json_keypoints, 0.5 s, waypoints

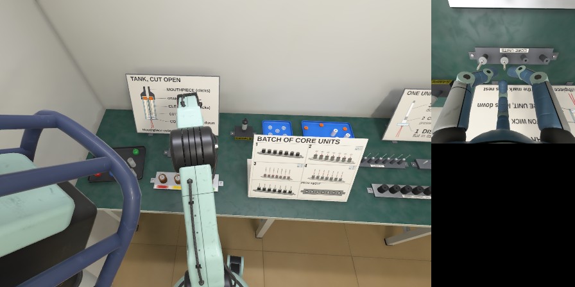R 539 112 108, -1 0 -100, 49 87 -1, 20, tips 0 -18 147, 16 9 146, -15 9 147. Base. Camera -38 -29 996, 54 4 -84, 6 -100 -2
{"arm": {"points": [539.7, 112.7, 228.0, 529.0, 95.0, 108.1, 548.7, 129.8, 107.9], "thumb": [0.0, -18.3, 146.8], "index": [15.7, 8.6, 146.4], "middle": [-15.5, 8.9, 146.6]}, "base": [0.0, 0.0, 0.000]}

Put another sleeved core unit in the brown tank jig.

{"arm": {"points": [534.9, 115.4, 213.3, 524.2, 97.6, 93.4, 544.0, 132.6, 93.2], "index": [15.8, 8.8, 146.3], "middle": [-15.7, 9.2, 146.3]}, "base": [-0.1, 0.2, 0.000]}
